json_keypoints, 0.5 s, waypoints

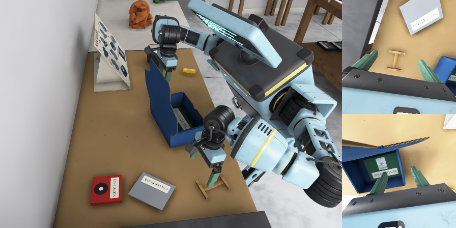R 421 -198 182, 13 -1 -99, 1 -100 1, 64. L 470 275 138, 14 -1 -99, -1 -100 1, 110. Base. Camera 792 722 841, -31 -69 -66, -92 39 3
{"right": {"points": [404.9, -197.4, 301.1, 420.5, -156.5, 181.7, 421.0, -240.3, 182.5]}, "left": {"points": [453.7, 275.5, 256.7, 469.8, 209.8, 138.2, 470.5, 339.8, 137.5]}, "base": [0.0, 0.0, 0.000]}

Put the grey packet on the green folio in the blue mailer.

{"right": {"points": [404.3, -197.3, 301.4, 420.0, -156.4, 182.1, 420.5, -240.1, 182.8]}, "left": {"points": [453.5, 275.5, 256.8, 469.6, 209.8, 138.3, 470.3, 339.8, 137.6]}, "base": [11.6, 27.8, 0.000]}
